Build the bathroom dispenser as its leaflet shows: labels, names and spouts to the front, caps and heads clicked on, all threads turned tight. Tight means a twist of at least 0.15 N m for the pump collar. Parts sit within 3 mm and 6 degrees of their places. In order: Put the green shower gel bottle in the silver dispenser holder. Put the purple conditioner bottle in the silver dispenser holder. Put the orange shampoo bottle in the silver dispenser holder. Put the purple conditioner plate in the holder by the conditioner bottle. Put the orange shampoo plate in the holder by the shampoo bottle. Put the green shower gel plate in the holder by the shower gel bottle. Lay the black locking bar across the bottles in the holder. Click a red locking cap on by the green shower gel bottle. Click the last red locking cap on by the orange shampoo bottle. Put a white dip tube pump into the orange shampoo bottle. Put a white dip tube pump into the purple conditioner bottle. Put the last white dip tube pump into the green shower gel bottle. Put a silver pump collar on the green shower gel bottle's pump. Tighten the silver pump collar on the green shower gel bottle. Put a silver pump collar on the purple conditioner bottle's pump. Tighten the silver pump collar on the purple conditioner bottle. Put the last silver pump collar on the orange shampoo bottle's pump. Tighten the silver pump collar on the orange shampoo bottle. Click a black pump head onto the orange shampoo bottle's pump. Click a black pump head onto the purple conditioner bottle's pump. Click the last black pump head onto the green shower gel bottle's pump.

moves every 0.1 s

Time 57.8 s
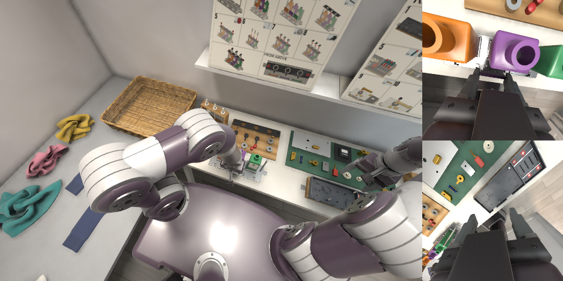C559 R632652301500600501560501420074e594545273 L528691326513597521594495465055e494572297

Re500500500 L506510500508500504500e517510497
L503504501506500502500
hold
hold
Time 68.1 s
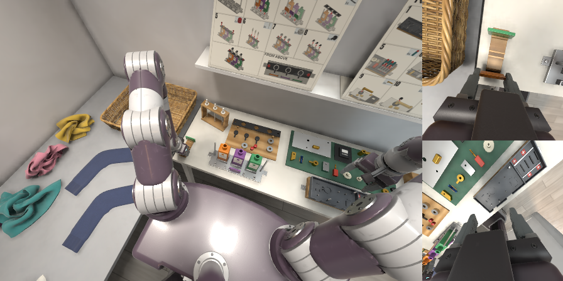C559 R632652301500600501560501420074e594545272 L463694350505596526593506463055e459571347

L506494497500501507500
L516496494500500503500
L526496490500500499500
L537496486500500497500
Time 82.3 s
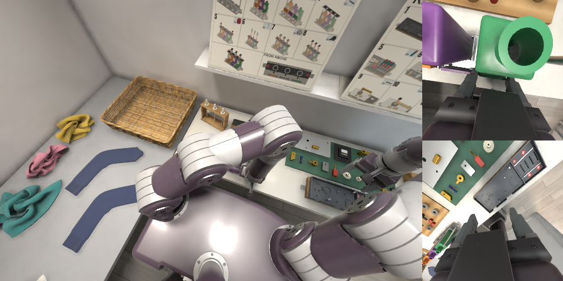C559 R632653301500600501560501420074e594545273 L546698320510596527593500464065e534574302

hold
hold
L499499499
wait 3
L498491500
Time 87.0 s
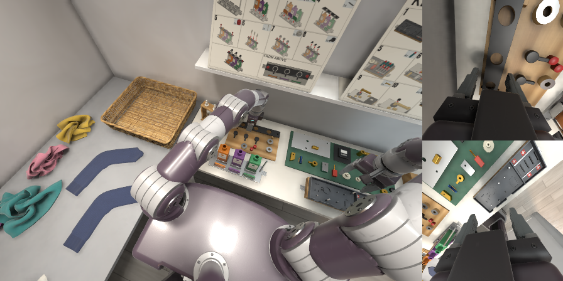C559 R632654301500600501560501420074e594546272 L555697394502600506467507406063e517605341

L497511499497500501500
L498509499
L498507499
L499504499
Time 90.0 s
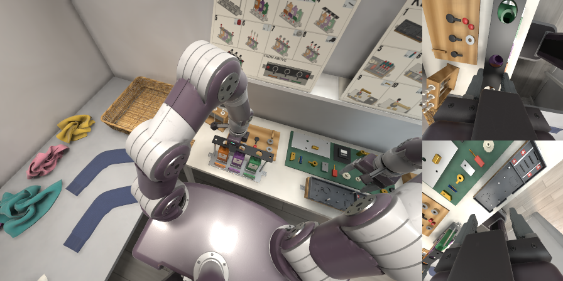C559 R632654301500600501560501420074e594546273 L525665342502600504464505407041e500548313

L497508498
L499503500
hold
hold
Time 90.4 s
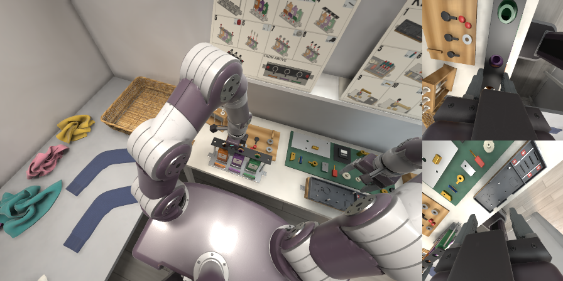C559 R632654301500600501560501420074e594546272 L524667341501600504464504407041e501549314

hold
L499499499
hold
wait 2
L499502499
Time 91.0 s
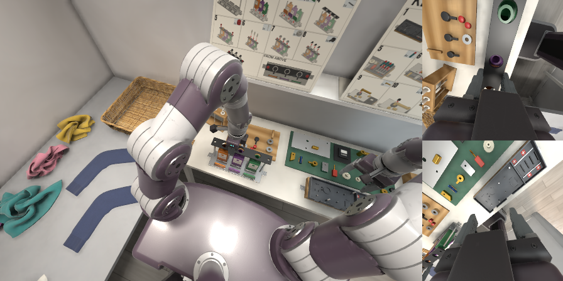C559 R632654301500600501560501420074e594546273 L524667341501600504464504407041e501549314

L499504499500499499500
L499505500
L499503500
L499503499
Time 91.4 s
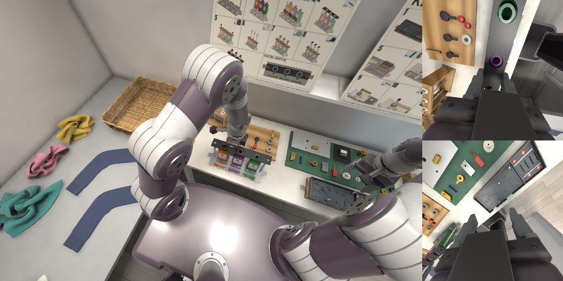C559 R632654301500600501560501420074e594546273 L525669341502600504465504406041e501551315

L499503499
hold
L498502500
L498502500
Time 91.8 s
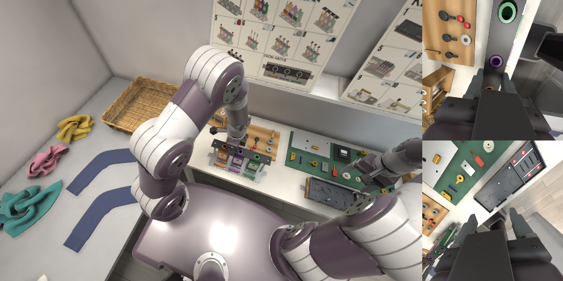C559 R632654301500600501560501420074e594546273 L525671341502600504465504406041e502551316

L499503500
L499503500
L499504499
hold
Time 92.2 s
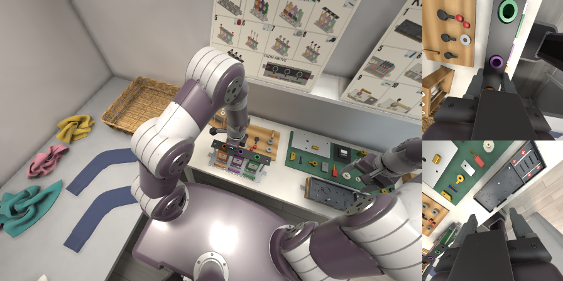C559 R632654301500600501560501420074e594546273 L525672341502600504465504406041e503553316

hold
hold
L499502499
L499504499
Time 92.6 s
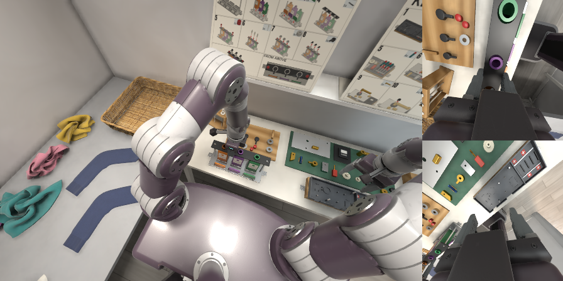C559 R632654301500600501560501420074e594546273 L525673341502600504465504406041e503553317

L499504499
L499501500
hold
hold
L499500500500500500511
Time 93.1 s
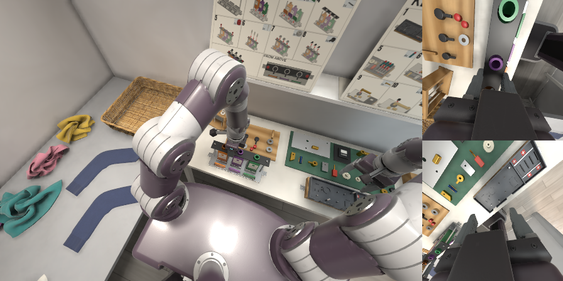C559 R632654301500600501560501420074e594546273 L524674341502600504465504406041e503554317

hold
hold
hold
hold
hold
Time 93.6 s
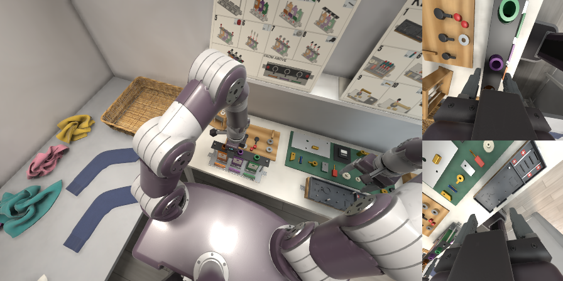C559 R632654301500600501560501420074e594546273 L524674341502600504465504406052e504554317

L499491499
L500483501
L504477509
L511477518
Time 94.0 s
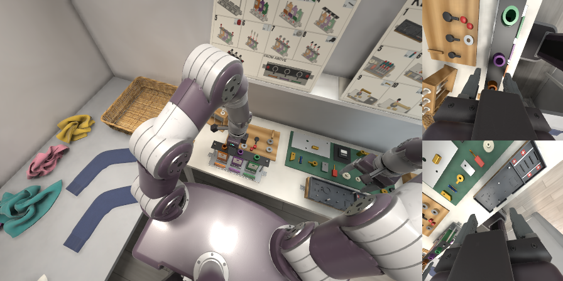C559 R632654301500600501560501420074e594546273 L526667344502600504465504406052e501551315

L521487526500497500500
L528502529499493500477
L531520523499487500500
L530533514499481500500
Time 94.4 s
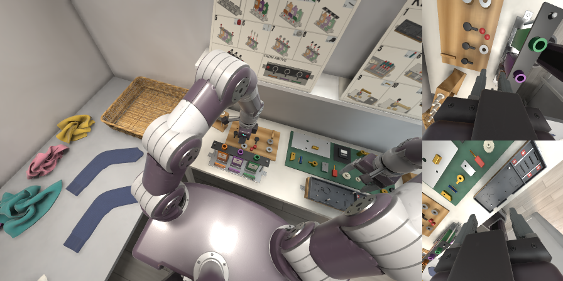C559 R632654301500600501560501420074e594546272 L538670354501600502478502403029e506556320

L529540508499479500500
L528541505499480500500
L526539504499481499500
L523535504499483499500
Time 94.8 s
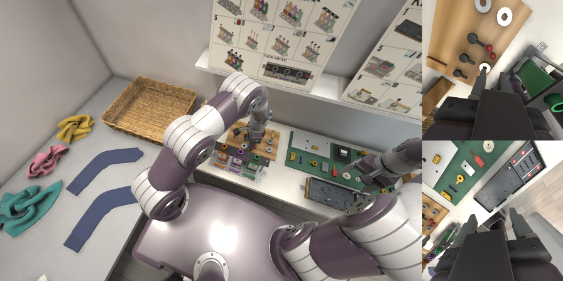C559 R632654301500600501560501420074e594546272 L549687357499600500506500400029e517573326

L517525503499488499500
L511517502500492499500
L505508500
hold
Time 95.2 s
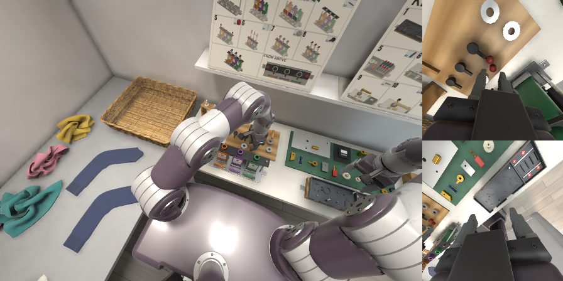C559 R632654301500600501560501420074e593546272 L554693358499600499516500401029e521582328

hold
hold
hold
L498506499
L498512499
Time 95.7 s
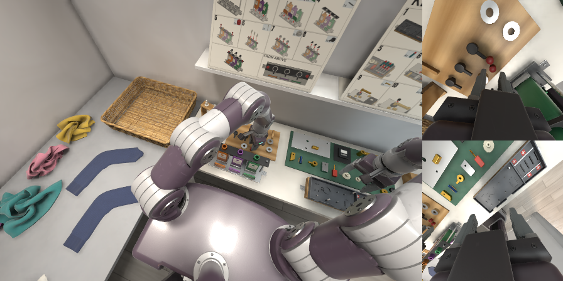C559 R632654301500600501560501420074e594546272 L554694358500600500516500401029e522583328

L499516499
L500516499
L499514499
L498509499
